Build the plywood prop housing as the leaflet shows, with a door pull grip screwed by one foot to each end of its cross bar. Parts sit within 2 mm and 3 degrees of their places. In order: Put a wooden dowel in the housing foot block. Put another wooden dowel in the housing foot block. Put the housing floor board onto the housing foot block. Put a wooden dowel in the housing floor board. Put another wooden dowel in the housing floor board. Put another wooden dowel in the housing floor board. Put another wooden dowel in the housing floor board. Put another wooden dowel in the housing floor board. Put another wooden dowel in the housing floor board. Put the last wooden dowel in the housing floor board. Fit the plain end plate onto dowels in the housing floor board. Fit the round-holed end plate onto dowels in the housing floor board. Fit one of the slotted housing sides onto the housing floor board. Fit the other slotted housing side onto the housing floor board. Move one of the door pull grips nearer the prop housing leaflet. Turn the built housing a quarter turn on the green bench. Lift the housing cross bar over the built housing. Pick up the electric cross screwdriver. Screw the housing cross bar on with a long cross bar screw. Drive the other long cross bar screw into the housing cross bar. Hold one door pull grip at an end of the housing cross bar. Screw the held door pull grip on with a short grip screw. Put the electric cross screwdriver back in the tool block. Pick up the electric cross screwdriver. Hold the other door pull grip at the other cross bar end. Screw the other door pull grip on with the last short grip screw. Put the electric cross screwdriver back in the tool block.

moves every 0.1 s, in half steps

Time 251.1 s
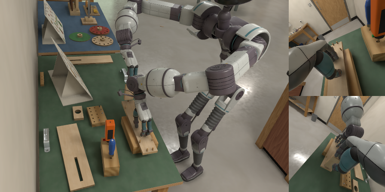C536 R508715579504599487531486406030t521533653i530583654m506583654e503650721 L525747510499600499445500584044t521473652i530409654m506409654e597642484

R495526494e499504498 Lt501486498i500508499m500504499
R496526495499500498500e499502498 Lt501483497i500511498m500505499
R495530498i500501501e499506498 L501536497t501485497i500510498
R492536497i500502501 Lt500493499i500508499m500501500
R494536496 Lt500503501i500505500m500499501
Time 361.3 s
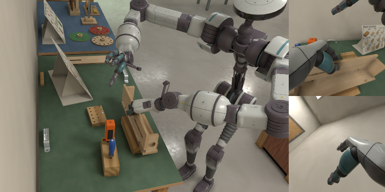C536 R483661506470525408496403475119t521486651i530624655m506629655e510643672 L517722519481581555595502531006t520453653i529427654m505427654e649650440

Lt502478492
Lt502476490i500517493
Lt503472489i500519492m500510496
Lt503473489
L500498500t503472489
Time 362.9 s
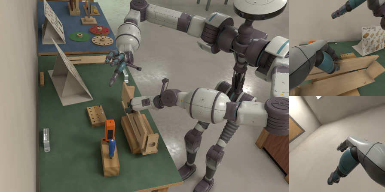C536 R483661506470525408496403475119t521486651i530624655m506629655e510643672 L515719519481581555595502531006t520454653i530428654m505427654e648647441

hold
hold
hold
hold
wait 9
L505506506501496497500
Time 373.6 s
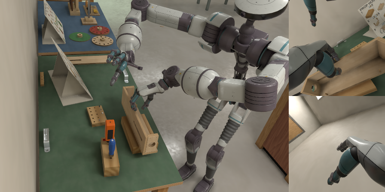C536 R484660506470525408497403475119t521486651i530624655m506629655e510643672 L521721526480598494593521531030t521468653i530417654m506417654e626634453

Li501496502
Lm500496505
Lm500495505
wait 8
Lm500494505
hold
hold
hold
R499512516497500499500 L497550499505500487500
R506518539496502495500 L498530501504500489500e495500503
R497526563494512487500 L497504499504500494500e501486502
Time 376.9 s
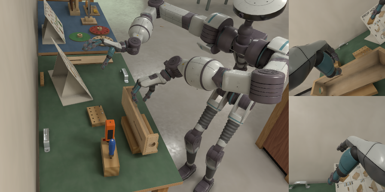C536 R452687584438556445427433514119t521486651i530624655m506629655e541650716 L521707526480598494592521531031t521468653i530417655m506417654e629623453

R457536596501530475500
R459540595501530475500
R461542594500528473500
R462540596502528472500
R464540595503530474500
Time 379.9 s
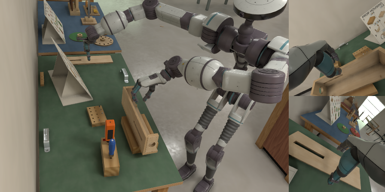C536 R423753708502600500471501596119t521486651i530624655m506629655e532650707 L521707526480598494592521532031t521468653i530417655m506417654e629623453

hold
hold
hold
hold
L500502500
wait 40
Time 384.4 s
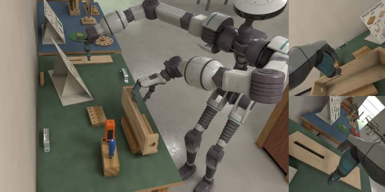C536 R423753708502600500471501596119t521486651i530624655m506629655e532650707 L521707526480598494592521532031t521468653i530417655m506417654e629623453

R491520504
R483540510
R480554510
R485552505501500502500 L497502499
R494542501
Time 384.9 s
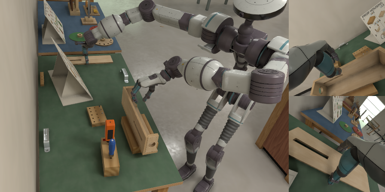C536 R419763709502600500471501596119t521486651i530624655m506629655e527652701 L521708526480598494592521532031t521468653i530417655m506417654e629623453

R501526502
R502516499m500501500
R501518502t500508502i500502499m500498500
Rt500511502i500499500m500494501
Rm500493501
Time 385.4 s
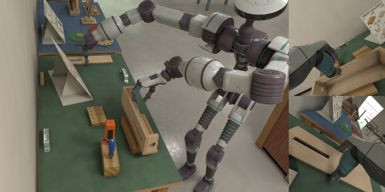C536 R419765709501600502471498596117t521489652i530622656m506630653e525653699 L522707525479598494592521532031t521468653i530417655m506417654e629623453

Rt500509501i500501499m500493501
Rt500503501
Ri500507498m500493501
Rm500492501
hold
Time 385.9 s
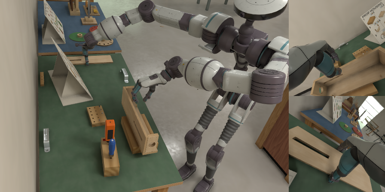C536 R419765710501600502471498596115t521490652i530624656m506629653e525653699 L522707526479598494592521532031t521468653i530417655m506417654e629623453

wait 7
Rt500507502i499500500m500496502
Rt500515503i500495502m500493502
Rt501524504i500489503m500490502
Rt501525503i500488503m500488502
hold
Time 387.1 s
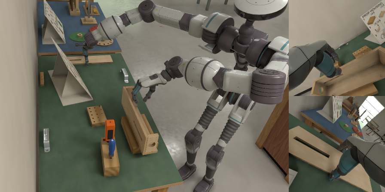C536 R419765709501600501471499596110t521495654i530622656m506628654e526653699 L522707525479598494592521532031t521468653i530417655m506417654e629623453

hold
hold
hold
R496506502500500500500
hold
hold
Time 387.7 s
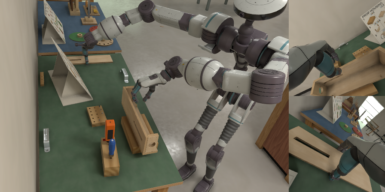C536 R419765709501600502471499596105t520497654i530623656m506623655e526653699 L521707526480598494592521532031t521468653i530417655m506417654e629623453

Rt502521502i500489502m500495500
hold
R498502501500500500500
hold
hold
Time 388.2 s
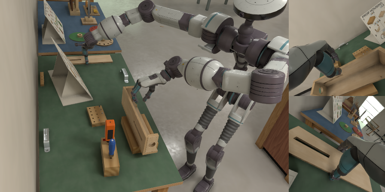C536 R419765709501600501471499596105t520497654i530623656m506623654e526653699 L521707526480598494592521532031t521468653i530417655m506417654e629623453

hold
hold
R500500500500500500500
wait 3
Rt501514502i500492502m500496501
Rt500504500i500498500m500499500
Rt500499500i500501500m500501500
hold
Rt500499500m500501500
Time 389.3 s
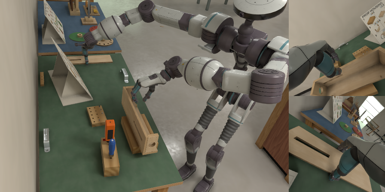C536 R419765709501600501471499596109t520496654i530625655m506625654e526653699 L521707526480598494592521532031t521468653i530417655m506417654e629623453

Ri500501500m500501500
Rt500497500i500502500m500504500
Rt501493498i500503499m500506500
Rt501491498i500504499m500505500
Rt501494498m500502500
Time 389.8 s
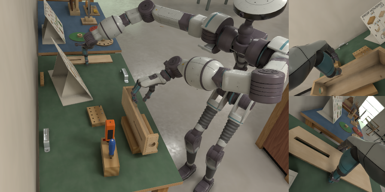C536 R419765709501600501471499596119t521488652i530629654m506630654e526653699 L521707526480598494592521532031t521468653i530417655m506417654e629623453

hold
hold
hold
Ri500502499
hold
hold
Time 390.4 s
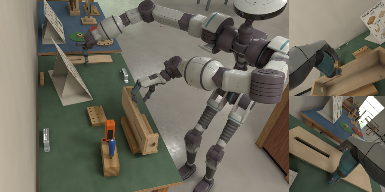C536 R419765709501600501471499596119t521487651i530626655m506630654e526653699 L521707526480598494592521532031t521468653i530417655m506417654e629623453

hold
hold
Ri500506498
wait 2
Ri500502499
hold
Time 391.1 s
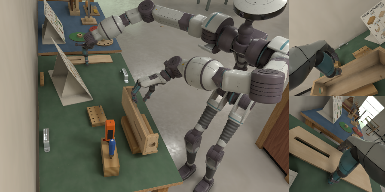C536 R419765709501600501471499596119t521487651i530629654m506630654e526653699 L521707526480598494592521532031t521468653i530417655m506417654e629623453

hold
hold
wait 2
R503500501499500498500
R503502501497500499500
R503510501
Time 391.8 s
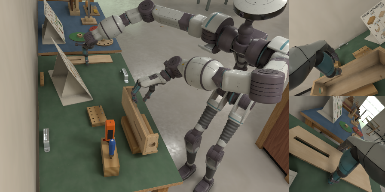C536 R419765709501600500471500596119t521487651i530626655m506630654e526653700 L521707526480598494592521532031t521468653i530417655m506417654e629623453

R500516500i500506498
R500516500t500502501i500504499m500498501
Rt500510502i500502499m500494501
Rt500511502m500493501
Rt500509501i500501500
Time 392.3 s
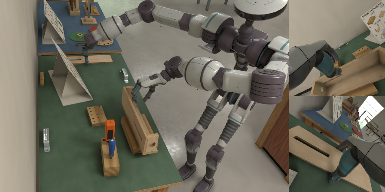C536 R419765709501600502471498596119t521490652i530628654m506631653e525653699 L521707525480598494592521532031t521468653i530417655m506417654e629623453

Rt500508501m500493501
R500514500t500508501m500492501
hold
Rt500508500
hold
Rm500492501
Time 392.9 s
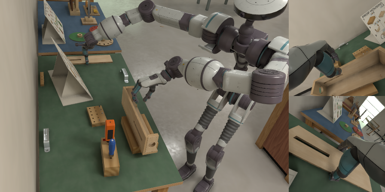C536 R419765709501600501471500596112t521497653i530630653m506629653e526653699 L522707525479598494592521532031t521468653i530417655m506417654e629623453

Rt500502500
hold
Rm500491502
Rt500502501
hold
hold
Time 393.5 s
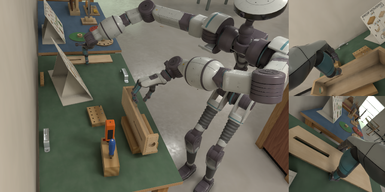C536 R419765710501600501471499596112t521496653i530630653m506627653e526653699 L522707526479598494592521532031t521468653i530417655m506417654e629623453

hold
Rt500502500
hold
Ri500497501m500498501
Rt500510501i500492502m500495501
Rt501519502i500487503m500491501
Rt501525502i500485504m500489502
hold
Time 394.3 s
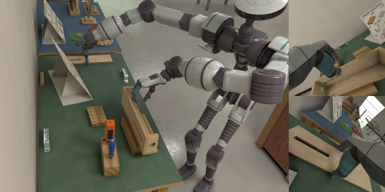C536 R419765709501600501471500596106t521499653i530624655m506627653e526653699 L522707525479598494592521532031t521468653i530417655m506417654e629623453

Rt501524501i500486503m500488502
Ri500485503
hold
hold
R500514500
R500510500
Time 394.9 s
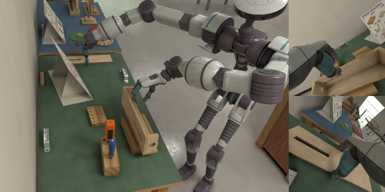C536 R419765709501600501471499596105t521499653i530624655m506625654e526653699 L522707526480598494592521532031t521468653i530417655m506417654e629623453

R500506500
R500502500
R500500500
R500498500
R500496500
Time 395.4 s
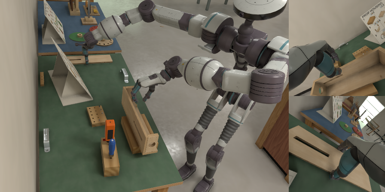C536 R419764710501600501471500596104t521499653i530624655m506625655e526653700 L521707526480598494592521532031t521468653i530417655m506417654e629623453

R500494500
hold
R500494500
R500486500
R502478499
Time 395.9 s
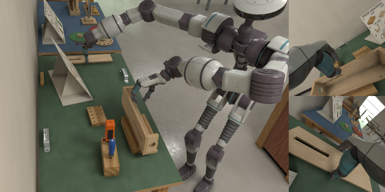C536 R419763710501600500471500596104t521499653i530624655m506624655e527652701 L521707526480598494592521532031t521468653i530417655m506417654e629623453

R502478499
R500480500
R500486500
R500492500
R500496500
hold
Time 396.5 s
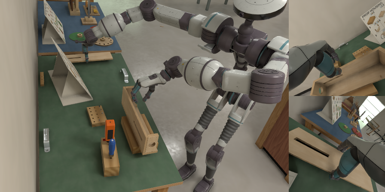C536 R419759709501600500471500596104t521499653i530624655m506625655e528652702 L521707526480598494592521532031t521468653i530417655m506417654e629623453

hold
R502486499
R502474499
R502466499
R504464500500502500500
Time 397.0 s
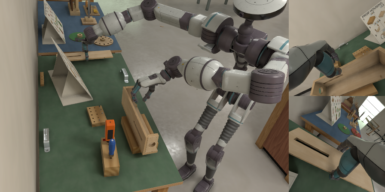C536 R419754709501600500471500596104t521499653i530624655m506625655e530651704 L521707526480598494592521531031t521468653i530417655m506417654e629623453

R512456503502504504500
R523450502501506506500
R531446500502508508500
R535444499502508508500
R538444495503504510500
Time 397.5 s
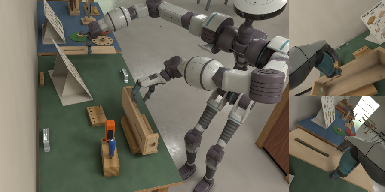C536 R426741710495600502477497597104t521499653i530624655m506625655e538648713 L521707526480598494593521531031t521468653i530417655m506417654e629623453

R538444491503500512500e555498549
R540442487505496515500
R539442484505496515500
R540440481507494514500i499485502m500491500
R538440477508494516500
